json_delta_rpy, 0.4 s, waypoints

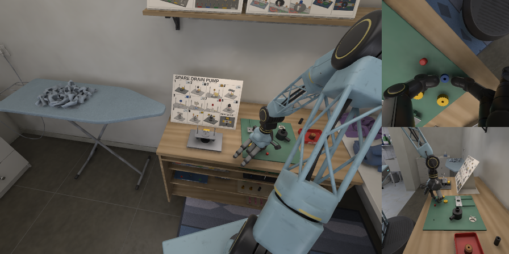R 527 -315 818, 0 0 -100, -28 96 0, 23, tips 0 -25 158, 30 125 157, 0 22 160, -30 125 157. Camera 19 183 1638, 68 -17 -71, -24 -97 0

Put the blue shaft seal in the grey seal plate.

{"arm": {"position": {"x": 0.0, "y": 0.0, "z": 0.1}, "grip": 0.07, "thumb": {"thumb_x": 0.0, "thumb_y": 5.1, "thumb_z": 0.0}, "index": {"index_x": 0.0, "index_y": 0.5, "index_z": -0.7}, "middle": {"middle_x": 0.0, "middle_y": -8.1, "middle_z": 0.0}, "ring": {"ring_x": 0.0, "ring_y": 0.1, "ring_z": -0.1}}}
